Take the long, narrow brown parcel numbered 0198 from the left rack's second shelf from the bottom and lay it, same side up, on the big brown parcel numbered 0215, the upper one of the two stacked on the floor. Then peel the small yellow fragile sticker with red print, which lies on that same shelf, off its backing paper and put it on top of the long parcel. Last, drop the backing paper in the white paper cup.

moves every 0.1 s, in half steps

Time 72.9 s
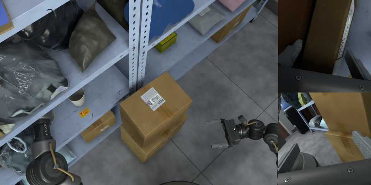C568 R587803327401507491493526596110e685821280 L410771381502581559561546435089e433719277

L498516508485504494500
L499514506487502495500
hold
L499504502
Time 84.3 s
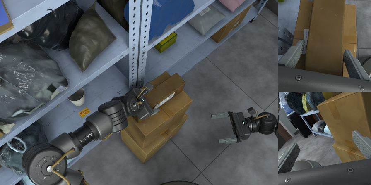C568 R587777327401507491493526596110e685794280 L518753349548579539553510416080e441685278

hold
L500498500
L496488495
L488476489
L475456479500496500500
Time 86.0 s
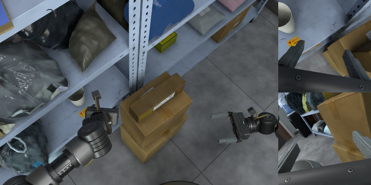C568 R587777327401507491493526596110e685794280 L471750340500582557600501499080e431683256

L432564514496440500500
L433564512497440498500
L433566512497440498500
L437564510498442496500
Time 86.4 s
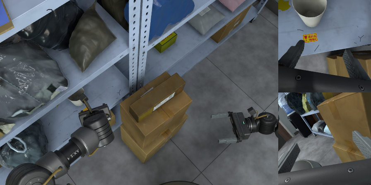C568 R587777327401507491493526596110e685794280 L458763343479584550592500539080e435682265

L442558508498448499500
L458542506498460499500
L472528505498472499500
L486514501500486500500
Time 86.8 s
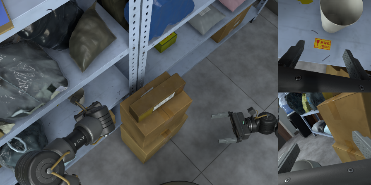C568 R587777327401507491493526596110e685794280 L449772344466585541577500564080e439684274

hold
hold
hold
L497506505505500503460
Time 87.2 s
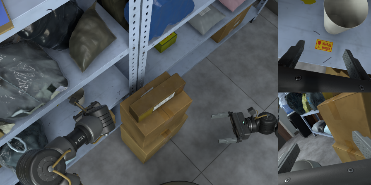C568 R587777327401507491493526596110e685794280 L448773344465585540575500566080e439684275

L491512511511500509460e500512516
L487520518519500515460e499524530
L485524522525500521460e501532542
L483526522525500524463e512530551
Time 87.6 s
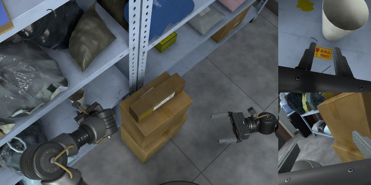C568 R587777327401507491493526596110e685794280 L445777348456574551575500566029e439688280

L483526522526500522500e526526554
L487526518521500516500e528520548
L493524512512500511500e522520538
L496520507506500506500e511516525
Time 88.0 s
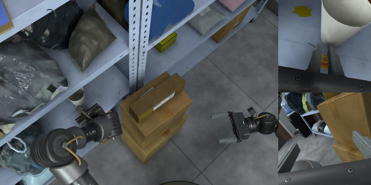C568 R587777327401507491493526596110e685794280 L443782351449562559575500566014e444692289

L498518503
hold
L501504498
L503504495498500499500
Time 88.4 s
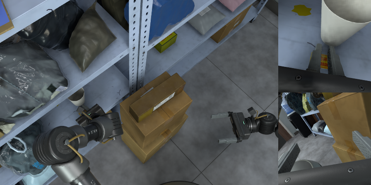C568 R587777327401507491493526596110e685794280 L443783351448561560575500566014e444694291

L509504489498500496500
L516504479490500490500
L524506470481500485500
L524506470475500479500
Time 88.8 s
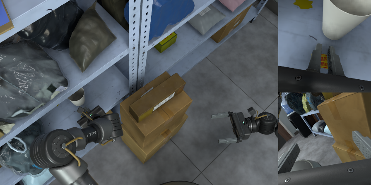C568 R587777327401507491493526596110e685794280 L446783347452569555575500566014e443692289

L524508470472500477500
L522508474471500474500
L521508475471500474500
L516506479476500477500
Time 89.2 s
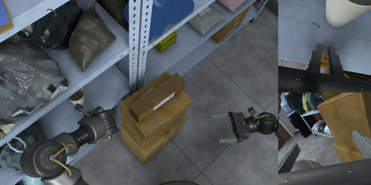C568 R587777327401507491493526596110e685794280 L450784343465584541575500566014e438691282

L511506488481500485500
L507506492489500491500
hold
hold
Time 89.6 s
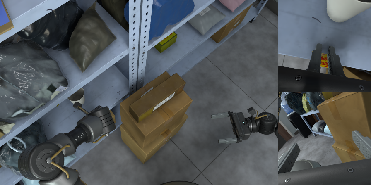C568 R587777327401507491493526596110e685794280 L451784342469588536575500566013e436691280

L498494499498500499540
L498486499498500499540
L502486497501500498540
L510492490501500498528
